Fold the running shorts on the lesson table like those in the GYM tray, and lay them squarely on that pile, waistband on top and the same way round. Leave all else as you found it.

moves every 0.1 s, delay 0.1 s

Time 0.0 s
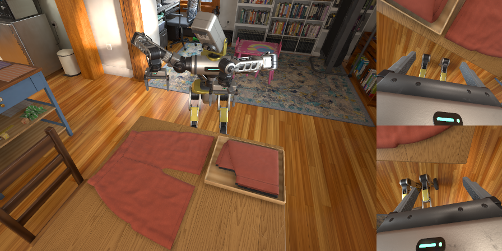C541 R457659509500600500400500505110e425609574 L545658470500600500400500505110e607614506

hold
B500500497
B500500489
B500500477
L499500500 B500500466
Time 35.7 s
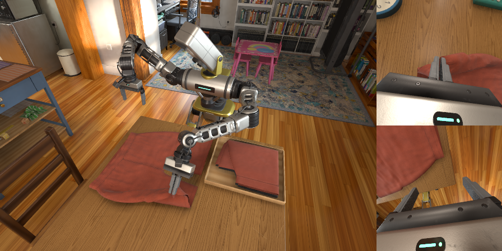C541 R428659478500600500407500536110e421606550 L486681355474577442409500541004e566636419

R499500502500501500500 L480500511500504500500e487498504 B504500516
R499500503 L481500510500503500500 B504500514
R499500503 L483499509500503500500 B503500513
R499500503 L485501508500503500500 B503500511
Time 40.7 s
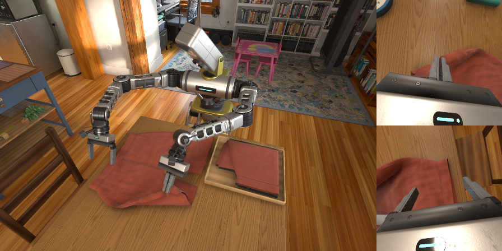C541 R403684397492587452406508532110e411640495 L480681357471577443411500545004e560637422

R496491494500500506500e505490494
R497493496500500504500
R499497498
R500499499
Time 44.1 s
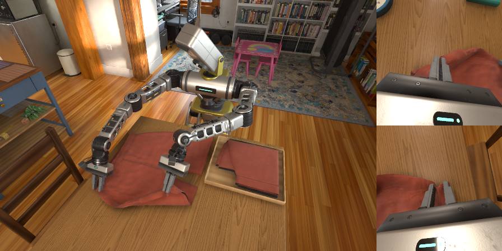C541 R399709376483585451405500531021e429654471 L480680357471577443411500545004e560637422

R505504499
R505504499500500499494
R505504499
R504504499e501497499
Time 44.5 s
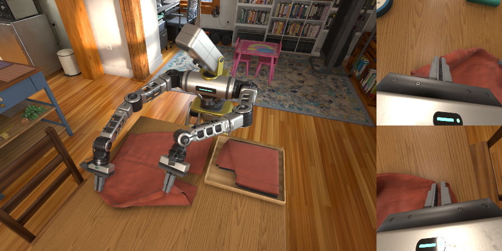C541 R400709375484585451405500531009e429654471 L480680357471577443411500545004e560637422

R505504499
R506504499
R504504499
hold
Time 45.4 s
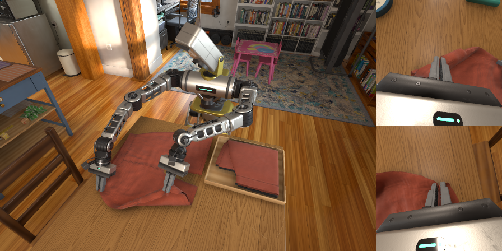C541 R402709375484585451405500532009e429653471 L480680357471577443411500545004e560637422

R502491505497500501495 L503491503498499501500
R502489507497500501500 L504490505498499501500
R503488508497500501500 L504489505498499501500
R503487509497500501500 L505489506498499501500
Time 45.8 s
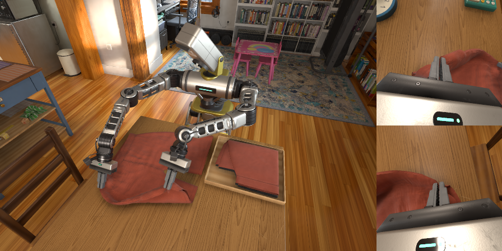C541 R403705377482583447405500532004e424650476 L482677359471574440410500543004e563635422

R503486510496500501500 L505487507497499501500
R503485511495500501500 L505486508497499502500
R503485513495500501500 L505485510497499502500
R504485514495499502500 L506483512496499502500
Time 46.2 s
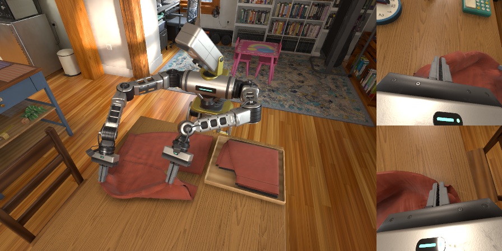C541 R404699382481579442405500532004e417646484 L484671362470571436409500542004e567632421

R504484516494500502500 L506481514496499502500e512485502
R505484517494500502500e488490525 L507480515496499501500e512484503
R506483519494500502500 L508479517497499501500e512485503
R507482520495500502500 L508478518497499502500e512485504
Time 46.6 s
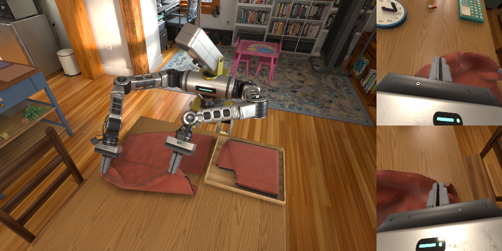C541 R406692389479573435405500531004e411642494 L486663368470566432409500541004e573626422

R506482522495500502500 L508477520496499502500
R506482521495500502500 L508478519496499501500
R504488513497500501500 L505485512
R502496504499500500500 L502495504
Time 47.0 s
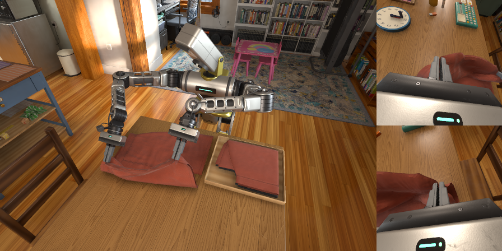C541 R408684398477567430405500531004e407641506 L490653376469562428408500540004e578620424

R500501500
hold
hold
hold
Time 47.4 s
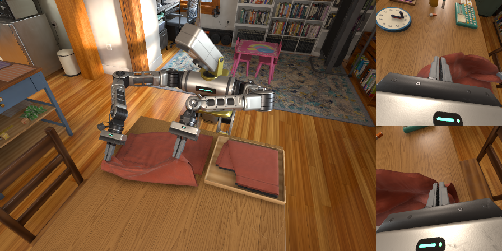C541 R409684398477567429405500531004e406641507 L490653377469562428408500540004e579619424

L500500501
hold
hold
hold
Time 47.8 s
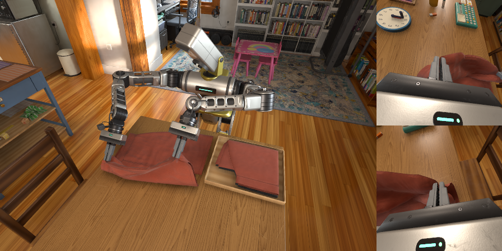C541 R409684398477567430405500531004e406641507 L490653377469562428408500540004e579619424

hold
hold
hold
hold
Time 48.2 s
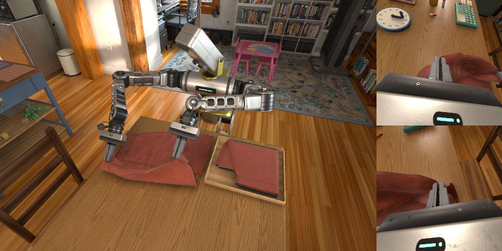C541 R409684398477567430405500531004e406641507 L490653377469562428408500540004e579619424

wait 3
B497500500
B487500500
B473500500
B459500500
B448500500
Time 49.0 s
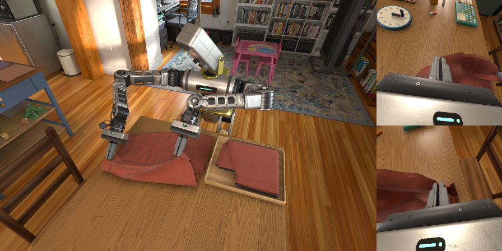C541 R410685403477567430405500531004e408641512 L491653382469562428408500540004e580619429

B441500500
B440500500
B443500500
B451500501
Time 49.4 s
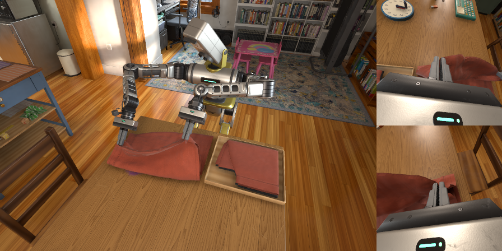C541 R418684426477567429405500531004e416641535 L499653405469562428408500540004e588619452

B461500501
B475500500
L500501499
hold
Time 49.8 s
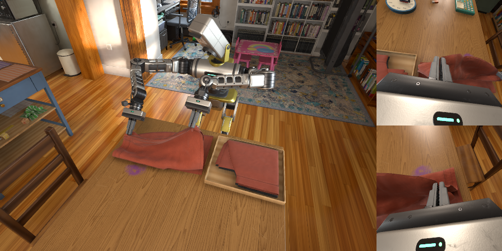C541 R424684443477567429405500531004e422641552 L505653422469562428408500540004e594619469

hold
hold
hold
hold
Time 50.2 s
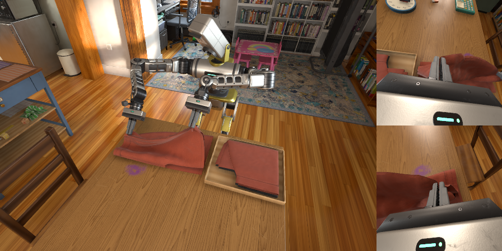C541 R424684442477567430405500531004e421641552 L505653421469562428408500540004e594619468

hold
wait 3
R500500500499500500500 L501500501499500500500
R500499502495500502500 L503503507495500502500
R500498504491500504500 L505507513491499504500
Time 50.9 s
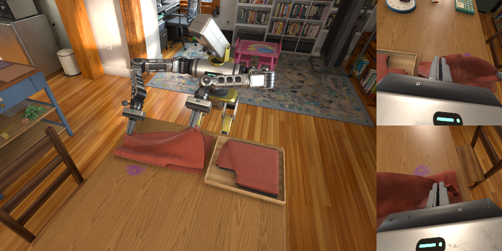C541 R424684442477567429405500531004e421641552 L505653422469562428408501540004e594619469

R500498505488500504500 L506509516489499505500
R500499505487500504500 L506510516489499505500
R500499505488500504500 L507511517489499505500
R500498505488500504500 L506512518489499505500
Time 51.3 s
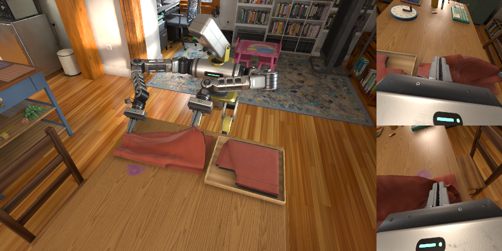C541 R424684444473553420405500531004e420645558 L507657428466548419408501539004e597620468

R500498505488500505500 L507513518489499505500e497505498
R500499505488500505500 L506514518489500505500
R501499505488500504500 L507515518490500504500
R500500506489500504500 L507517519491499504500
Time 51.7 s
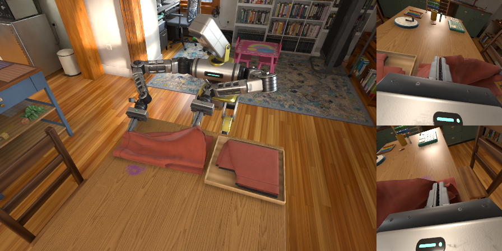C541 R424683447471537412405500531004e419650563 L510662436464531412408500538004e596623467

R500500506490500504500 L507518519491499504500
R500501506490500504500 L507519519490499504500
R502501505490500504500 L507521520490499504500e479516498
R501502505490500504500 L507522521491499504500e479518498
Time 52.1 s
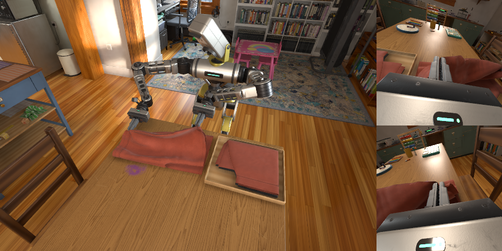C541 R424683449469521407405500531004e419654567 L513670444463516408407500537004e591630465

R501502506490501503500 L508523520491499504500e478522499
R501503506490500503500 L507523519492499503500e477524501
L504515512495500502500e486516501
R500500501498500501500 L502505504e495505501
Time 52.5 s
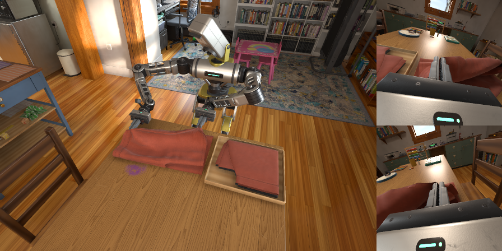C541 R425685452469506405405500532004e419658568 L516679453463502407407500537004e582638465

L501500500
hold
hold
hold
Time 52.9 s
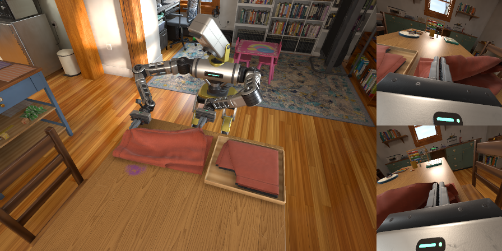C541 R425685452469504405405500531004e419659568 L516681454463500407407500537004e580640465

L500500499
L500500498
hold
hold
hold
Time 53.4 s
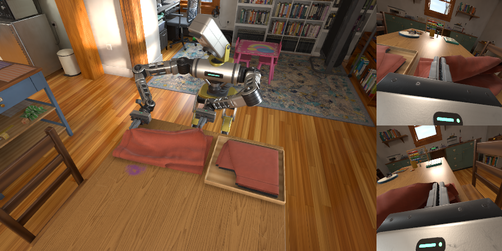C541 R425685452469504405405500531004e419659568 L516681453463500407407500537004e581640465

R498495496 L496487489
R497491492 L493475478
R497489490 L491471473e516477501
R498490490 L490472474e513479502
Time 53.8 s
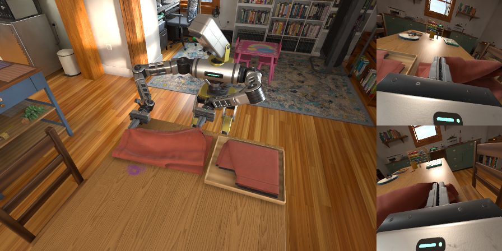C541 R424682450468504405405500532004e419658567 L514674447464501407407500536004e584636465

R497490490 L490473473e513483502
R496491490 L491475473e510485503
R496492490 L491477473e508488503
R497492489 L490479473e507491502
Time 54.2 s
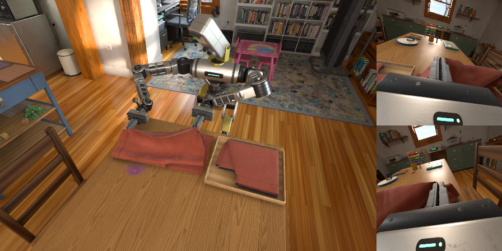C541 R422678445468504405405500532004e419658564 L510663435464500407407500536004e589628466

R497493488 L490481472e504493502
R496493488 L490482472500499500500e501494502
R496493488 L490482472e499495502
R495494488 L490483472e498495502
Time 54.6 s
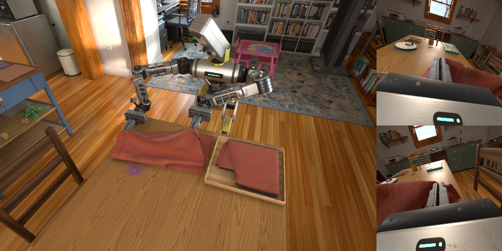C541 R421675440469504405405500531004e419657561 L506655423464501407407500536004e591625467

R495494488 L490484471e497498501
R496495487 L490486471e494499501
R495495487 L490488471
R495496487 L489488471499499500500
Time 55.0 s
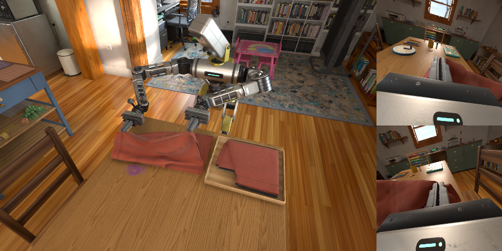C541 R419673435469504405405500531004e420656556 L502648410464501407407500536004e590623467

R495496486e503497487 L489489470
R496496487e503497487 L490491472
R497497492e502498492 L494494483
Re500498498
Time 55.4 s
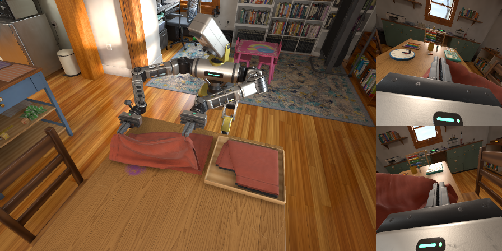C541 R417671429469504405405500531004e421655551 L498644398465500406406500535004e585625467

hold
L501500500
hold
hold
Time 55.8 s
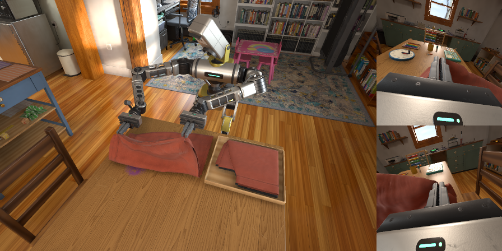C541 R417671429469504405405500531004e421655551 L498644398465500406406500535004e584626467

hold
hold
R500500500
hold
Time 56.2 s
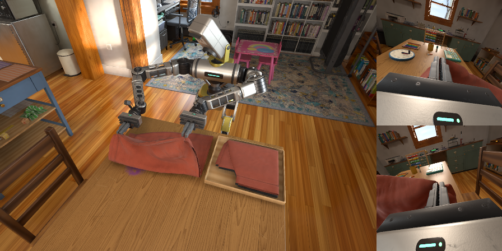C541 R417671429469504405405500532004e421655551 L498644398465500406406500535004e584626467

hold
hold
R502502506 L504506510e503498499
R505505513 L507512520499499501500e506498499
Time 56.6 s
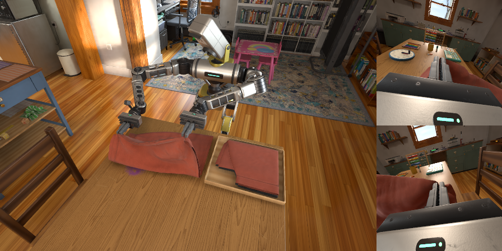C541 R417671429469504405405500532004e422655551 L498644398465500406406500535004e584626467

R506506516 L509515525e506501498
R505507514 L509517524499499500500e505502498
R504506513 L509517523499499500500e504503498
R505506513 L508518524e502505498
